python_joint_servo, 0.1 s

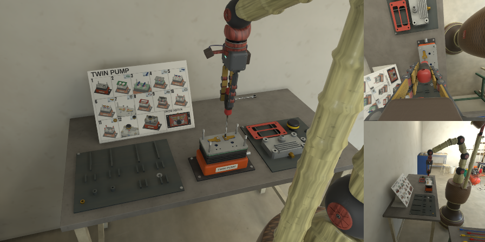R joints -16 -3 24 98 0 61 106, 508 136 1086, 2 0 -100, -100 -1 -2, 32. Torso joints 175. Base. Camera -275 417 1582, 80 -12 -59, -15 -99 0
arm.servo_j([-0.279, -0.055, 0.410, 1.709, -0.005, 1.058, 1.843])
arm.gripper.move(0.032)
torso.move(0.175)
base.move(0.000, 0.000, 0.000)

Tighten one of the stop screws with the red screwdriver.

arm.servo_j([-0.282, -0.057, 0.410, 1.711, -0.005, 1.062, 1.332])
arm.gripper.move(0.022)
